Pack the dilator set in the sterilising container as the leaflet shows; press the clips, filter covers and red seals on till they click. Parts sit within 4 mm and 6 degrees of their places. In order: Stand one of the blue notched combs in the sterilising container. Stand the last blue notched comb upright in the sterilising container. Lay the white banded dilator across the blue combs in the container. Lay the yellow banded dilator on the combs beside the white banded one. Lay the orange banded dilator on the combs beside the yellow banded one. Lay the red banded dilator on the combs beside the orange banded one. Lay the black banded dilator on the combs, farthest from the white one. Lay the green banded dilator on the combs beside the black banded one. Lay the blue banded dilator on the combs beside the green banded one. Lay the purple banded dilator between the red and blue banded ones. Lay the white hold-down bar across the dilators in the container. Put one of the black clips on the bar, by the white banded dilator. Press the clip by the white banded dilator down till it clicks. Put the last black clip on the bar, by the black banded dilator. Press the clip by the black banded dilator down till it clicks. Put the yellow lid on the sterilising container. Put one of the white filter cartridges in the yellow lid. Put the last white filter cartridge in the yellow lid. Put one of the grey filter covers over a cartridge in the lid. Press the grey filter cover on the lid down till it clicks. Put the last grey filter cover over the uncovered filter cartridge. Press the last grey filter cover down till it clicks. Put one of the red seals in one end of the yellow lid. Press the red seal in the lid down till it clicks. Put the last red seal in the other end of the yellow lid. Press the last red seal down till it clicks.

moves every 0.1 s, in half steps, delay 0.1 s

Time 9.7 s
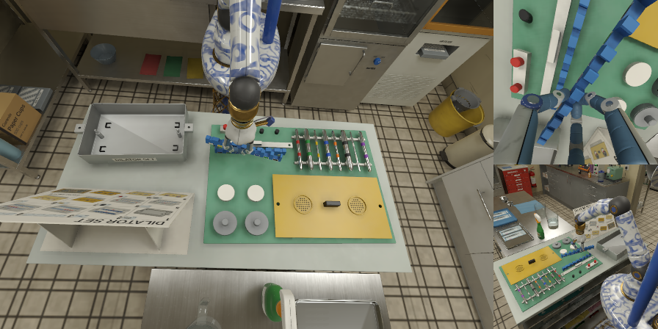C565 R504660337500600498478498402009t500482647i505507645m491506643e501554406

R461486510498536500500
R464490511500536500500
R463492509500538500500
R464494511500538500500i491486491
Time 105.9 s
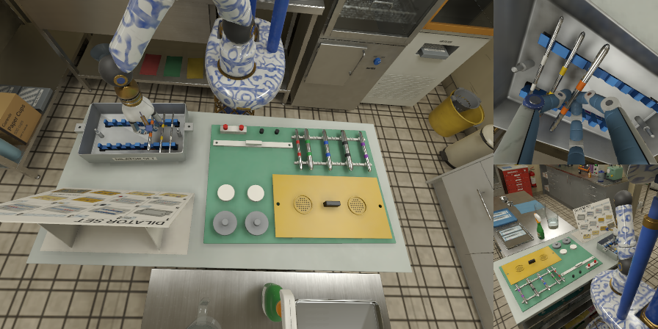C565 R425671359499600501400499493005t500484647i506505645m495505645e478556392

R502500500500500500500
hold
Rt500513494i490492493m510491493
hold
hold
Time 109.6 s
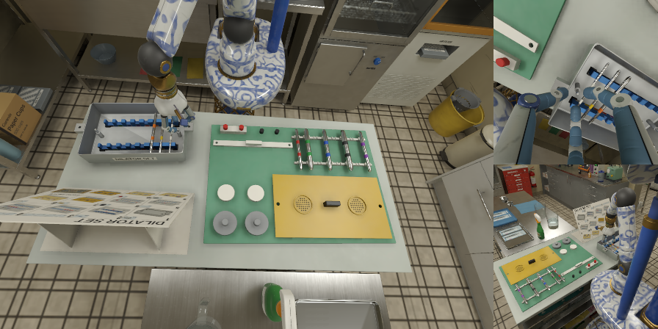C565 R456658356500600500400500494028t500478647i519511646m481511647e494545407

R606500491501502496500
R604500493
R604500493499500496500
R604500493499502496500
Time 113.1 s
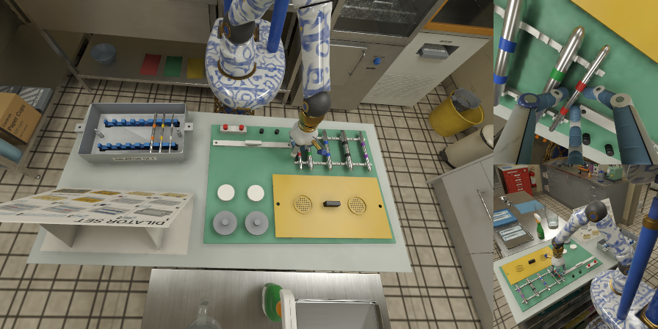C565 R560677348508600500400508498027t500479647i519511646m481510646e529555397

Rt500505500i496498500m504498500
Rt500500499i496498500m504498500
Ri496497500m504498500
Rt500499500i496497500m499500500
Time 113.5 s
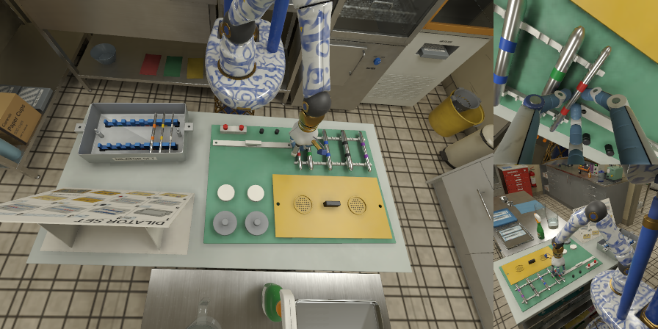C565 R560677348508600500400508498018t500483647i515509647m486509647e529555398

Ri496497500
Ri495497500
Rt500502499i499499499m501499500
Rt500507497i494496496m507496497
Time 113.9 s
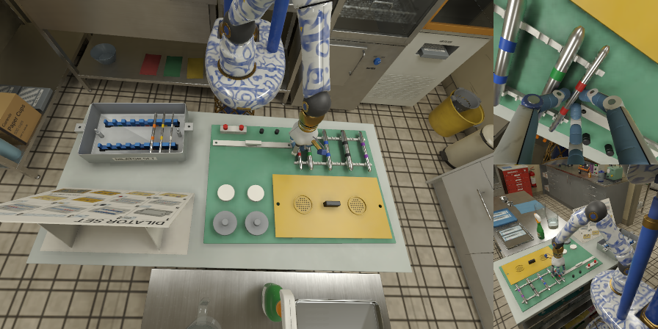C565 R560677348508600500400508498016t500481647i511507647m485509647e529555398

Rt500511495i489493493m513493494
Rt500513494i486490491m514491492
Ri490491493m509492494
Rt500514494i492491494m506493496
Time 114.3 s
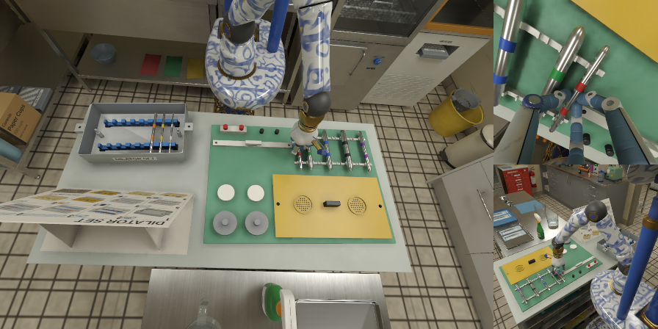C565 R560677348508600500400508498007t500483646i506506645m493506644e529555397

Rt500513494i490492493m509493494
hold
R500496500
R500476500
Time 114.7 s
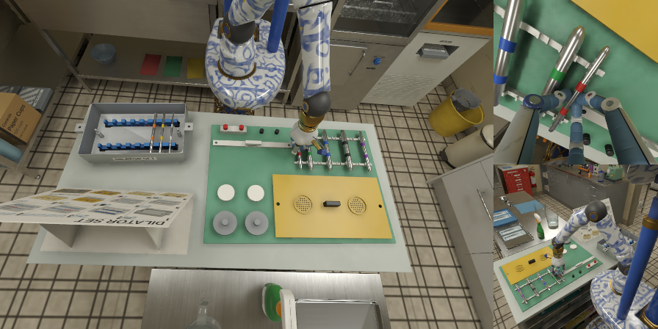C565 R560677348508600500400508498006t500484646i505506645m493506644e529555397

R496454501
R480434504
R458426503
R431436502500498500500
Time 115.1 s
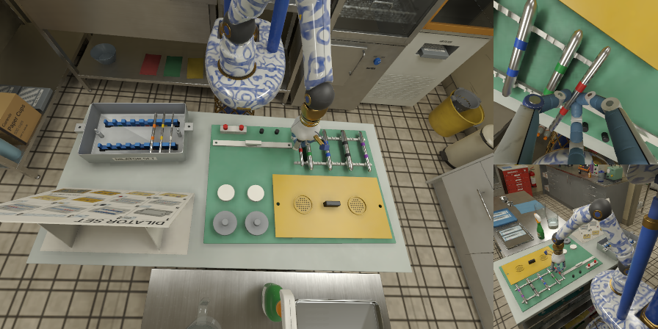C565 R558668349508600499400508498006t500484646i505506645m493506644e526551403

R411456504
R399474506
R396488507
R394496507
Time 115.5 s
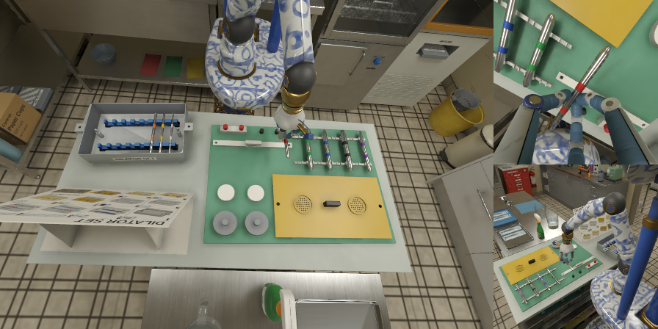C565 R540658350508600499400508497005t500484646i505506644m493506644e515545411

R393498505502498502500
R395498505
R393500505
R394500507
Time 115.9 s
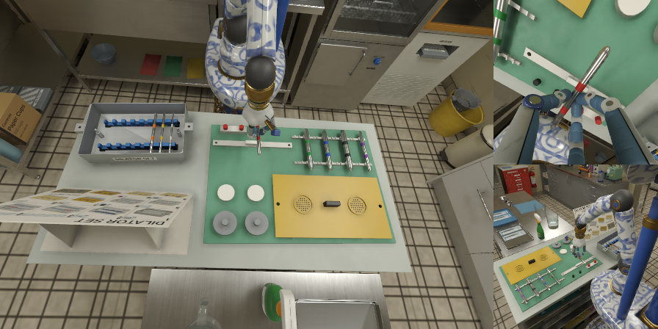C565 R516657351508600500400508496005t500484646i505506644m493506644e507543414

R396500507500498502500
R396500507
R395500505
R395500505500498500500
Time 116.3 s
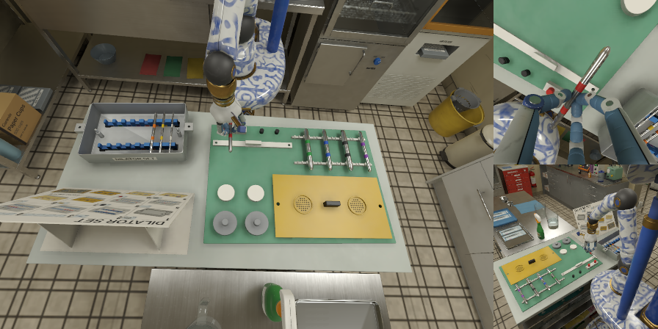C565 R492657353508600501400508495005t500484646i505506644m493506644e502543413

R393500505
R393500505
R395498505498500502500
R396498507
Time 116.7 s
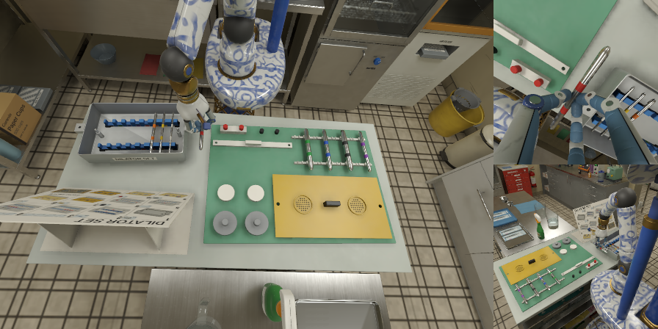C565 R468658354509600501401509494005t500484646i505506644m493506644e496545408

R396500507500498502500
R396502507
R395502505
R395508505
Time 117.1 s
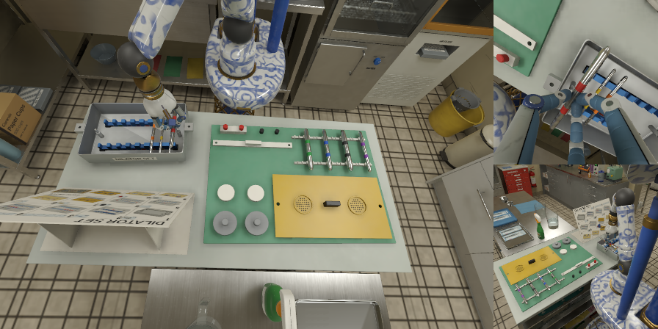C565 R445658356509600501401509493005t500484646i505506644m493506644e488549401

R399520506498498502500
R412536506
R430550505
R462550501
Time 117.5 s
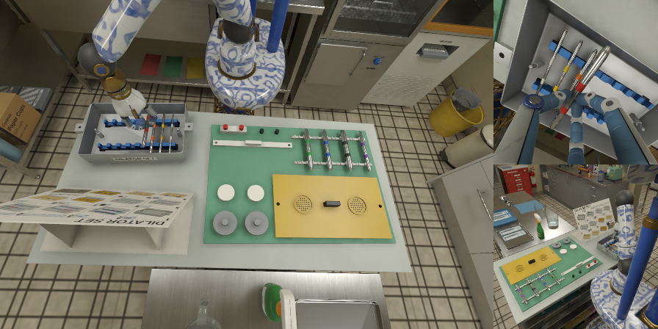C565 R423663357508600501401508492005t500484646i505506644m493506644e476556393

R486542501
R498524500
hold
hold
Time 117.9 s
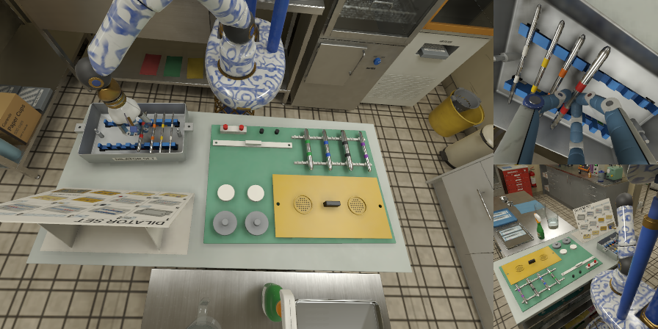C565 R417672357508600501401508492005t500484646i505506644m493506644e470562389

hold
hold
hold
hold
R502506502504500499500
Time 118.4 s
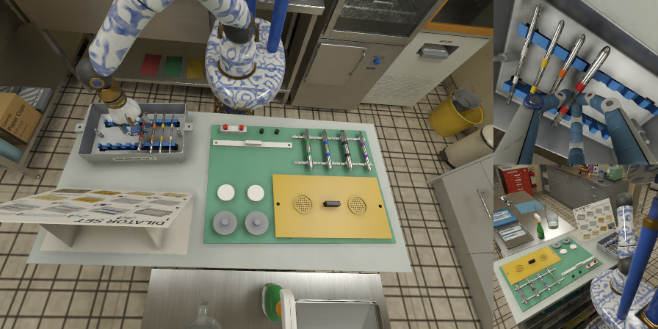C565 R418672357508600501401508492005t500484646i505506644m493506644e470561389

R502514502506500501500
R500518500506500501500
R500514500504498501500
hold
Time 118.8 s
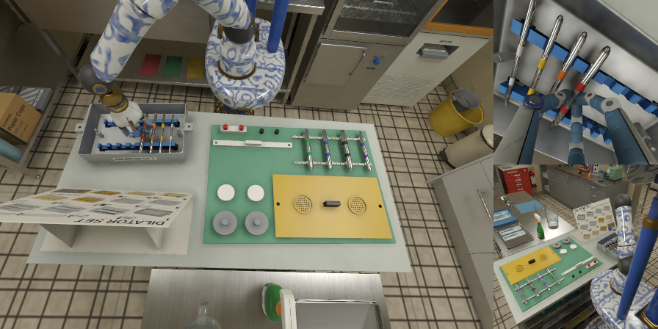C565 R418675358507600505401508492005t500484646i505506644m493506644e470563387

R502500500502500500500
hold
hold
R500500500t500512494
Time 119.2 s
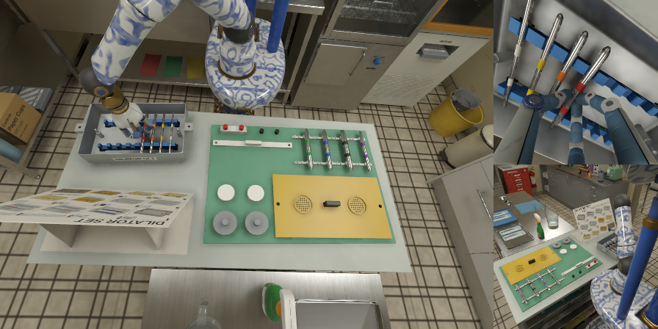C565 R418675358507600506401508492006t500484646i505506644m493506644e470564386

Rt500508496i496494496m504496497
Rt500501499i506500500m495501501
Rt500496500i512504502m490504503
Rt500495500i513504503m489504503
Ri512504502m490504502
Ri506502501m496502501
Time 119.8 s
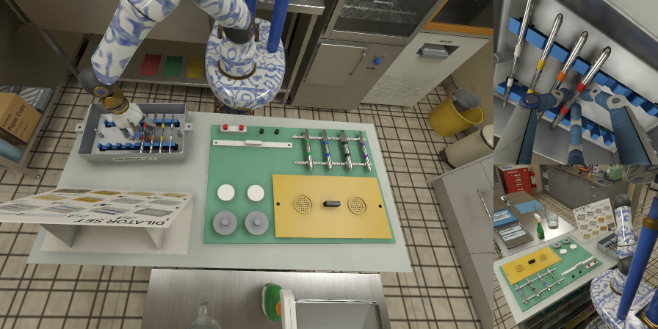C565 R418675358507600506401508492022t500480646i516509646m484509646e470564386

Ri501501500
Ri499500500
Rt500501500
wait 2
R500476500
R504454499t500497500i502501500m498501500
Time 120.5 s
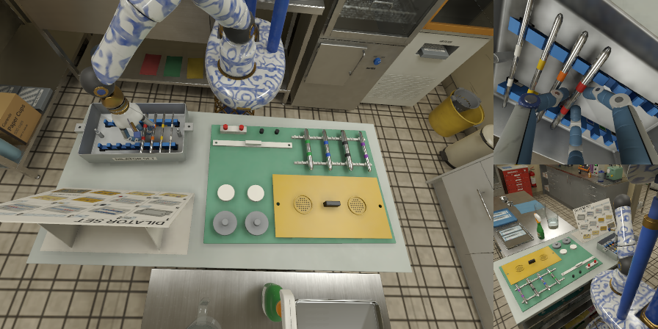C565 R418675358507600506401508492026t500479646i518511647m481511647e470564386

R528440499t500493500i505503500m495503500
R557438498
R585454497500500500500
R601474496
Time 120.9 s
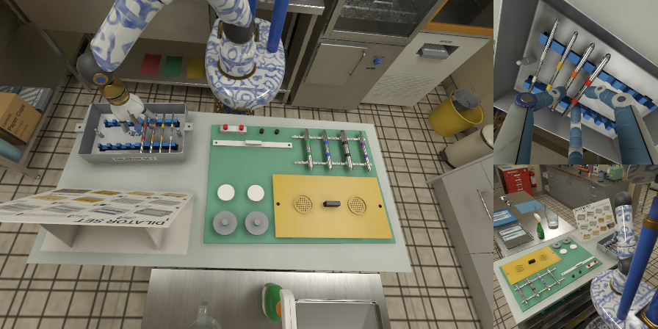C565 R424663357507600506401507492035t500474646i522513647m478513647e477557392

R607488495500500500500
R607496495500502500500
R607498497500502500500
R607498497
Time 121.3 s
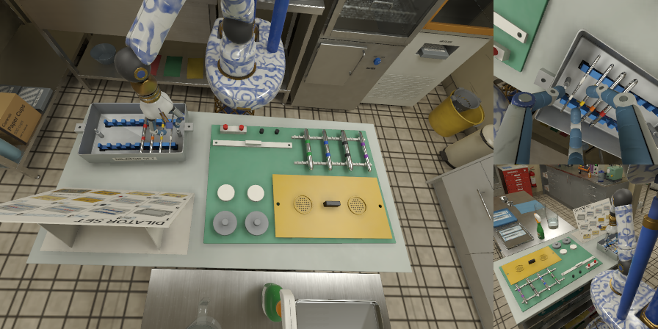C565 R447660356506600505400506493038t500473646i523513647m477514647e490549400

R607498497500500500500
R607500495500502500500
R609500495500502500500
R607500497
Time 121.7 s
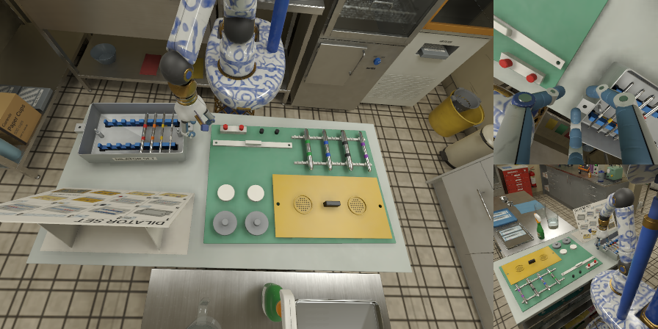C565 R471660355505600504400505494038t500473646i523513647m477514647e498545407

R607498497500500500500
R607498495
R607500495498502500500
R607500495
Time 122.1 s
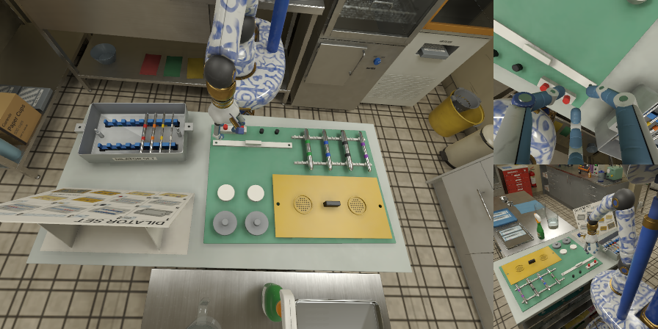C565 R496660354503600503400504494038t500473646i523513647m477514647e504543412

R607500497
R607500495500500500500
R607498495
R607498495498502500500
